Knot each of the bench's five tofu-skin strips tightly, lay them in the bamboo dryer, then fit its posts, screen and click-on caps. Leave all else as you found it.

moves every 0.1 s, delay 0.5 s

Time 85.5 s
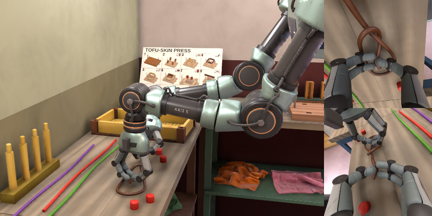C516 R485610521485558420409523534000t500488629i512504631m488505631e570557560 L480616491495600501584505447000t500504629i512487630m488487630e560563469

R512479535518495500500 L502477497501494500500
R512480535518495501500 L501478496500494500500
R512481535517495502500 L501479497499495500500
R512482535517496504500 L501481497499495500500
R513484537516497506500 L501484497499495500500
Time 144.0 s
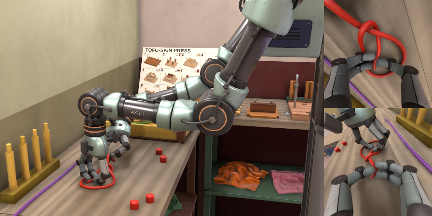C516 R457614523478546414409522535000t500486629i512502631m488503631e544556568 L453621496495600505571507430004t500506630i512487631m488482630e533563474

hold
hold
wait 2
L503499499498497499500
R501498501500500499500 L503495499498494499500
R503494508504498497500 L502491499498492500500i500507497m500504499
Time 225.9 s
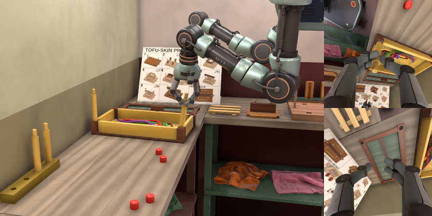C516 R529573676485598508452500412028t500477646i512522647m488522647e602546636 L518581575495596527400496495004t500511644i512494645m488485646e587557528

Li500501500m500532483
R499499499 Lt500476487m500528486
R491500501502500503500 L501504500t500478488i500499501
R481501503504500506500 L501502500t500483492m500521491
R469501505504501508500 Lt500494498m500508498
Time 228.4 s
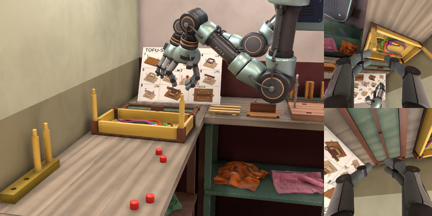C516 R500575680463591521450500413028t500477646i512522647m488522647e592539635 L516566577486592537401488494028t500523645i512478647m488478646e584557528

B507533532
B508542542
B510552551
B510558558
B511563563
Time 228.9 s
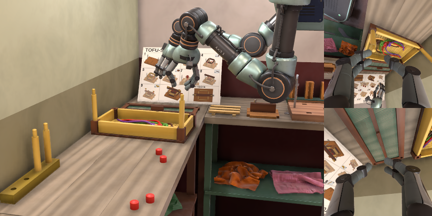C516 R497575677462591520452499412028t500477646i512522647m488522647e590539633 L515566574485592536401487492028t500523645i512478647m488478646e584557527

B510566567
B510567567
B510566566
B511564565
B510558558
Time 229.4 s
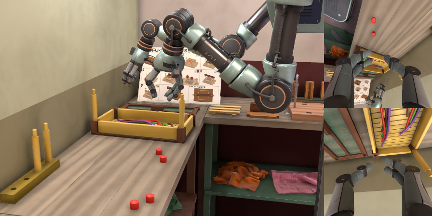C516 R462575630460591513468500405028t500477646i512522647m488522647e565539607 L498567532479592533404488475028t500523645i512478647m488478646e575557501

B509551551
B508543544
B506534535
B504524525
B503512513
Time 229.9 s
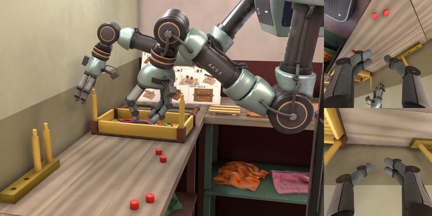C516 R431575558458591503492500400028t500477646i512522647m488522647e536539561 L489567472472592528413488452028t500523645i512478647m488478646e572557461

hold
hold
hold
hold
hold
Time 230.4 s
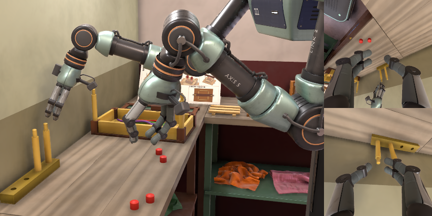C516 R422575516458591498505500400028t500477646i512522647m488522647e524539530 L491567438468592524420488441028t500523645i512478647m488478646e575557436

hold
hold
hold
L501499502
hold
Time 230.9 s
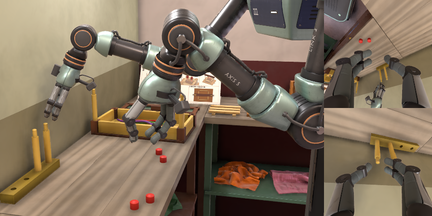C516 R421575517458591497506500400028t500477646i512522647m488522647e523539528 L491566439468592523420487441028t500523645i512478647m488478646e575557435

R500499500
R495500502
R489500504500501500500
R487500505
R488500504500501500500
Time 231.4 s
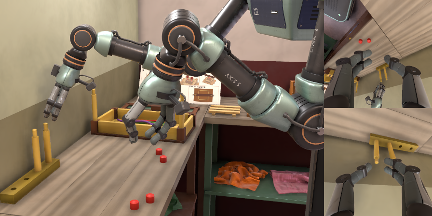C516 R421575516458591497506500400028t500477646i512522647m488522647e523539528 L491566439468592523420488441028t500523645i512478647m488478646e575557435

R494500503 L501499500
R499499501
hold
hold
hold
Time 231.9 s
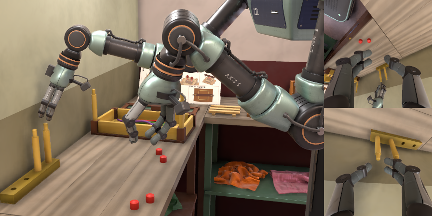C516 R416576518458591498505500400028t500477646i512522647m488522647e519536530 L491567439468592523420488441028t500523645i512478647m488478646e575557435

hold
R501508499
R502516498
R502523499
R501525500
R501525500
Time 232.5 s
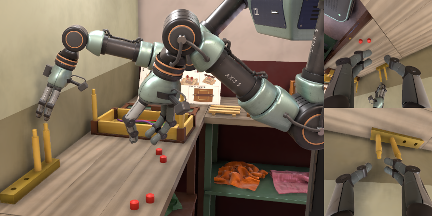C516 R415576518458591498504500400028t500477646i512522647m488522647e518535530 L491566439468592523420488441028t500523645i512478647m488478646e575557435

R501520500
R501511500
hold
hold
Rt500505500i500496500m500496500
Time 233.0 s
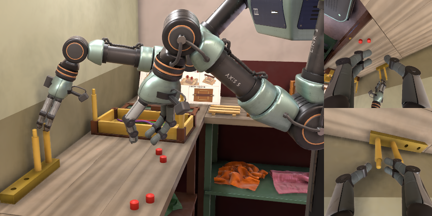C516 R415585517458591498504500400028t500477646i512522647m488522647e519536530 L491566439468592523420488441028t500523645i512478647m488478646e575557435

Ri500495500m500495500
Rt500506500i500495500m500495500
Rt500506500i500495500m500495500
Rt500505500i500495500m500495500
Rt500505500i500495500m500495500
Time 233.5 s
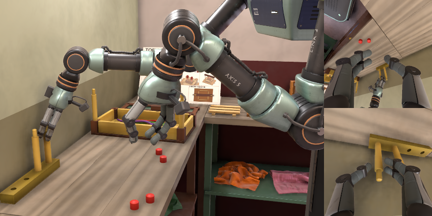C516 R415591517458591498504500400028t500477646i512522647m488522647e519536531 L491566439468592523420488441028t500523645i512478647m488478646e575557435

Rt500501500i500499500m500494500
Rt500510496i500493497m500493497
Rt500519491i500486494m500487494
Rt500526485i500481491m500482491
hold
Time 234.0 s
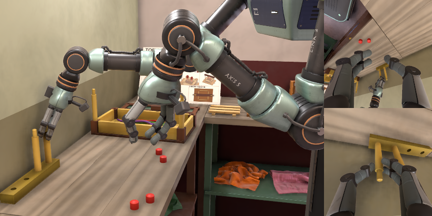C516 R415591517458591498504500400013t500485646i512515647m488515647e519536531 L491567439468592523420488441028t500523645i512478647m488478646e575557435

Rt500524487i500480492m500482492
Ri500480491
hold
hold
hold
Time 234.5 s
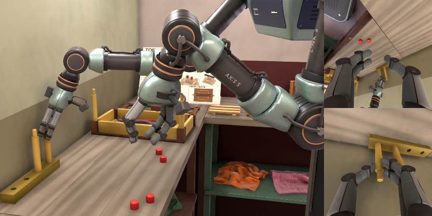C516 R415591517458591498504500400008t500488645i512514646m488513646e519536531 L491567439468592523420488441028t500523645i512478647m488478646e575557435

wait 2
R501492501
R501485501
R501481500
R501479500500501501500
R501476500500504501500
R502473499500508500500
R501463499500510500500
R501455499500511500500
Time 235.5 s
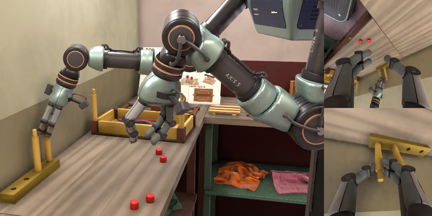C516 R415588518458591498504500400008t500488645i512514646m488513646e519536531 L491567439468592523420488441028t500523645i512478647m488478646e575557435

R501449500500511500500
R502448501500510499500
R502446503500510499500
R504449508500510500500
R508463522500510500500
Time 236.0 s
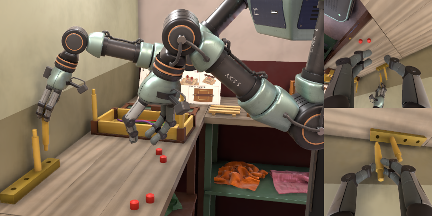C516 R415575517458591502495500400008t500488645i512514646m488513646e518535528 L491567439468592523420488441028t500523645i512478647m488478646e575557435

R513476537500511500500
R516489548500511499500t500523488m500481491
R517496551500510499500
R517499550500510500500
R517499549500511500500
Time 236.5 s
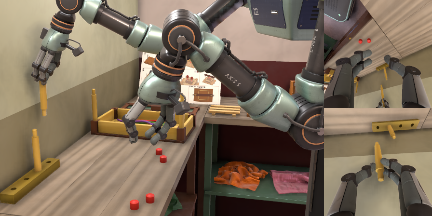C516 R416548519459591510476500403008t500488645i512514646m488513646e512527525 L491567439468592523420488441028t500523645i512478647m488478646e575557435

R518500550500511500500
R517499549500510500500
R517499549500510499500
R517499549500510499500
R517499550501511500500
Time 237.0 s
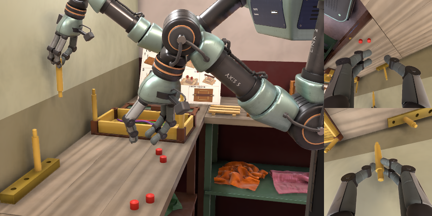C516 R423541542462591517458499409008t500488645i512514646m488513646e512531538 L491566439468592523420488441028t500523645i512478647m488478646e575557435

R517498548501510500500
R518499549500510500500
R518499550500511500500
R517499550500511500500
R517498549500510500500
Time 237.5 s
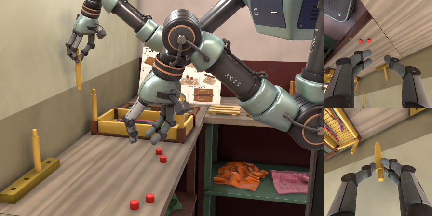C516 R431542569467591524441500419008t500488645i512514646m488513646e516534559 L491566439468592523420488441028t500523645i512478647m488478646e575557435

R517499548500510500500
R517499549500510500500
R517498548500510500500
R517498549500511500500
R517498548500510499500
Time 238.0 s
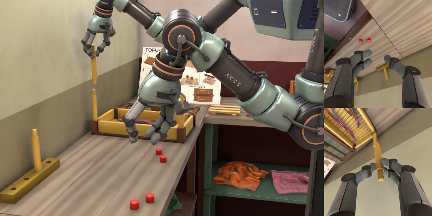C516 R440542596472591530426500432008t500488645i512514646m488513646e524530582 L491566439468592523420488441028t500523645i512478647m488478646e575557435

R517501548500510499500
R515511542501510499500
R513523536501511499500
R508536521501510500500
R504546507500510501500
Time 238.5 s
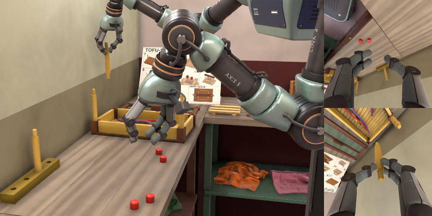C516 R448542623478591535415500447008t500488645i512514646m488513646e533521600 L491566439468592523420488441028t500523645i512478647m488478646e575557435

R501547499500506501500
R501544498500503501500
R502534499
R502522499
R501510499
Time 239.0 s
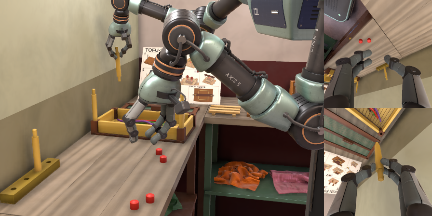C516 R454551644487591538407501464008t500488645i512514646m488512646e538518606 L491566439468592523420487441028t500523645i512478647m488478646e575557435

hold
Rt500522489i500479491
hold
hold
hold
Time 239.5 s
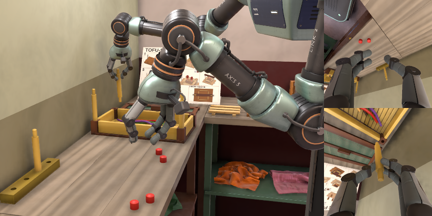C516 R454572644488591539405500470008t500488645i512514646m488512646e538525601 L491566439468592523420487441028t500523645i512478647m488478646e575557435

hold
R501498498
hold
hold
R502498499
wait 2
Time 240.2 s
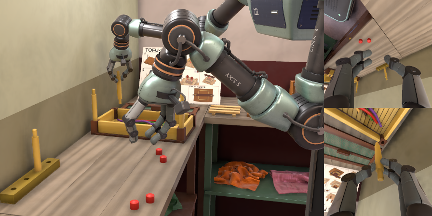C516 R454573644488591539405500470008t500488645i512513646m488512646e538525601 L491566439468592523420487441028t500523645i512478647m488478646e575557435

R495500501499500501500
R488502504497500501500
R486503505496500501500
R489503504497500500500
R495503502498500500500
R499503500
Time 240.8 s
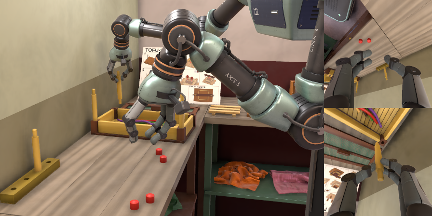C516 R454573644488592538405500470008t500488645i512513646m488512646e538525601 L491566439468592523420487441028t500523645i512478647m488478646e575557435

R502504499
R502504499
R502504499
R501504499
R501505499
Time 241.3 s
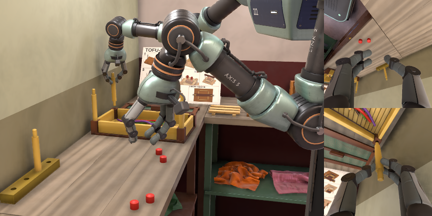C516 R448576646488593533405498470008t500488645i512513646m488512646e530522597 L490567439468592523420488441028t500523645i512478647m488478646e575557435

R501505499
hold
R502502499
hold
hold
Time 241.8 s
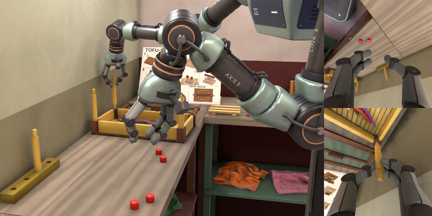C516 R448579646487593533405498470008t500488645i512513646m488512646e530523597 L491566439468592523420488441028t500523645i512478647m488478646e575557435

R502507499t500526486i500476488m500478489
R502513499t500527485i500475487m500477488
R502517499
R502518499
R502513500
R502508500
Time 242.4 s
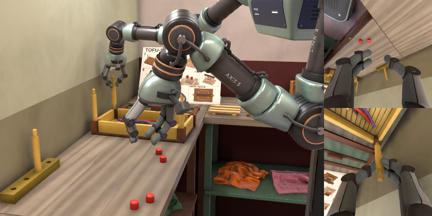C516 R448580646487593534405497470008t500488645i512513646m488512646e530523596 L491566439468592523420487441028t500523645i512478647m488478646e575557435

hold
hold
hold
R502505499t500526486i500476488m500479489
R502502499t500520491i500482492m500484493
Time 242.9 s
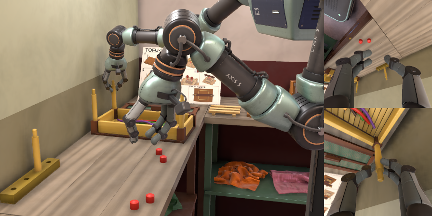C516 R448584646487593534405497470007t500488645i512513646m488512646e529524595 L491566439468592523420488441028t500523645i512478647m488478646e575557435

Rt500507497i500494498m500494498
Rt500499500i500501500m500501500
Rt500498500i500502500m500502500
Rt500497500i500503500m500503500
R502500499t500497500i500504500m500503500
Rt500492500i500508500m500507500
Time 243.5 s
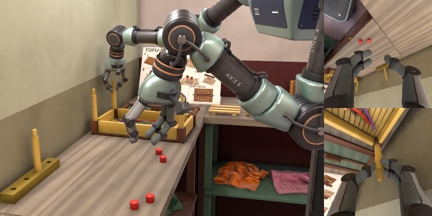C516 R448584646487593534405497470008t500488645i512513646m488512646e529524595 L491567439468592523420488441028t500523645i512478647m488478646e574557435

Ri500506500m500507500
Ri500503500m500505500
hold
hold
hold
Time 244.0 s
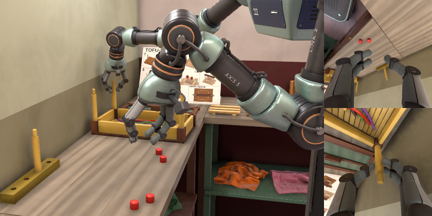C516 R448585646487593533405498470017t500483645i512518646m488516646e529524595 L490566439468592523420487441028t500523645i512478647m488478646e575557435

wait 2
R501497499
R501491499
R501483499
R502474499
R502468499
R502463499
R501466497500499500500
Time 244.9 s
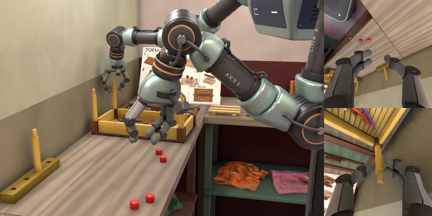C516 R449585646487593533405498470028t500477645i512522646m488522646e529524595 L491566439468592523420487441028t500523645i512478647m488478646e575557435

R501479488500493500500
R502493475500487501500
R504501461501483501500
R504502452501483501500
R502503446500483500500
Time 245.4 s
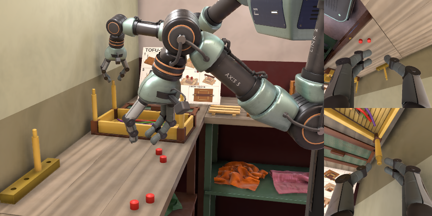C516 R449572646487593534405498470028t500477645i512522646m488522646e531522598 L491566439468592523420487441028t500523645i512478647m488478646e575557435

R499502444500483500500
R495502446500483501500
R491503446500483501500
R489503447501484500500
R487502447501484500500
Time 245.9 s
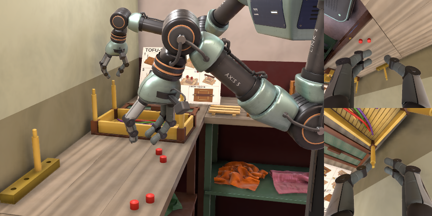C516 R449567631479593531414497450028t500477645i512522646m488522646e540526601 L491566439468592523420487441028t500523645i512478647m488478646e575557435

R487502447500483501500
R487502447500483501500
R487502446501483501500
R487502447501483501500
R486502447501483501500
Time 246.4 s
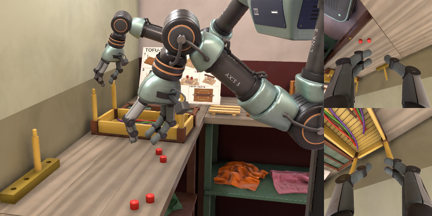C516 R446569603470592524433497426028t500477645i512522646m488522646e541536591 L491566439468592523420487441028t500523645i512478647m488478646e575557435

R486502448500484501500
R487503448500484501500
R487503448501483501500
R487502447501483500500
R486502447500483500500
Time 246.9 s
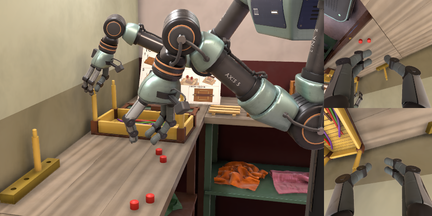C516 R439571574463592514460498409028t500477645i512522646m488522646e535544570 L491566439468592523420487441028t500523645i512478647m488478646e575557435

R483502448500483501500
R480502449500483501500
R478502452501484501500
R476502453501484501500
R476502456500486501500
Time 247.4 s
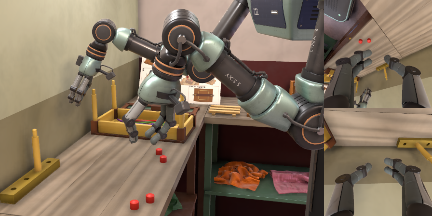C516 R431573546459591503489499401028t500477645i512522646m488522646e530546549 L491566439468592523420487441028t500523645i512478647m488478646e575557435

R478501459500489501500
R483501468500494501500
R488500477
R495499490
R499498497
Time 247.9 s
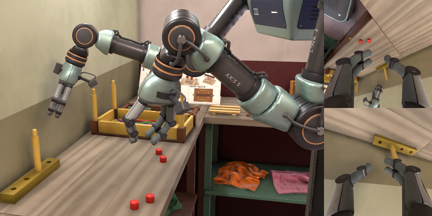C516 R420575519459591492520500402028t500477645i512522646m488522646e521539532 L491567439468592523420488441028t500523645i512478647m488478646e575557435

hold
hold
hold
hold
hold
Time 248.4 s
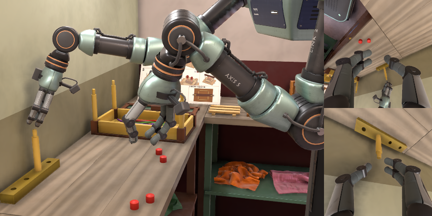C516 R412576503460591488530501405028t500477645i512522646m488522646e514529526 L491567439468592523420488441028t500523645i512478647m488478646e575557435

R502500501
R502500502
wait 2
R501499500
hold
R501503500
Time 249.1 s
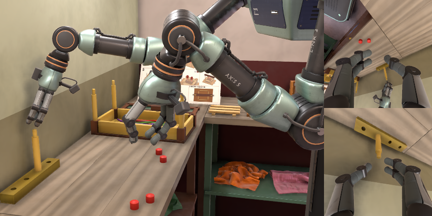C516 R412576503459591488530500405028t500477645i512522646m488522646e514529526 L491567439468592523420488441028t500523645i512478647m488478646e575557435

R502511499
R502519499
R501525499
R501525500
R501522501
R501514501
R502506501
